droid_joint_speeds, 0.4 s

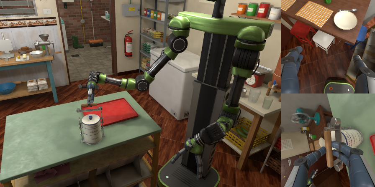R joints 44 32 74 -89 89 -82, 655 -470 1121, 60 50 -62, -38 -51 -77, 11, tips 0 -12 144, 12 16 146, -12 16 146. L joints 7 3 113 41 -88 78, 587 206 1001, 56 5 -82, 0 -100 -6, 126, tips 0 75 145, 12 -74 147, -12 -74 147. Torso joints 710. Base. Camera 1281 497 1814, -66 -57 -48, -66 75 2

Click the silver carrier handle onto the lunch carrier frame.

[-0.15, 0.29, -0.42, 0.02, 0.31, -0.11, 1.00, 0.000, 0.000, 0.000, 0.000, 0.000, 0.000, 0.000, 0.000, 0.000, 0.00, 0.00, 0.01, 0.00, 0.00, 0.00, 0.00, 0.000, 0.000, 0.000, 0.000, 0.000, 0.000, 0.000, 0.000, 0.000, 0.000, 0.000, 0.000, 0.000]
